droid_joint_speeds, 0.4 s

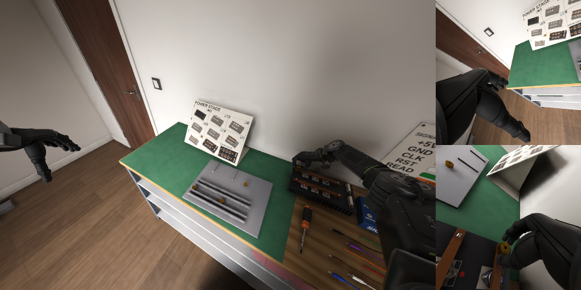R joints 63 54 -79 37 128 -53 -73, 578 -494 84, 0 0 -100, 82 57 0, 24, tips 12 21 104, 20 58 105, 6 58 105, -9 34 55, -18 33 50. L joints 156 85 -130 127 86 -80 42, 425 331 404, 0 0 -100, -100 0 0, 81, tips 13 10 103, 18 -89 104, 3 -90 105, -11 -90 102, -24 -88 86. Torso joints 836. Base. Camera 137 -11 663, 75 -10 -65, -13 -99 0

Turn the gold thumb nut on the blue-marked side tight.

[0.00, 0.01, 0.00, 0.01, 0.00, 0.00, 0.00, 0.85, 0.000, 0.007, 0.000, 0.000, -0.017, 0.000, 0.000, -0.017, 0.000, 0.000, 0.000, 0.000, 0.000, 0.000, 0.000, 0.00, 0.00, 0.00, 0.00, 0.00, 0.00, 0.00, 0.00, 0.000, 0.000, 0.000, 0.000, 0.000, 0.000, 0.000, 0.000, 0.000, 0.000, 0.000, 0.000, 0.000, 0.000, 0.000, 0.000, 0.000, 0.000, 0.000]
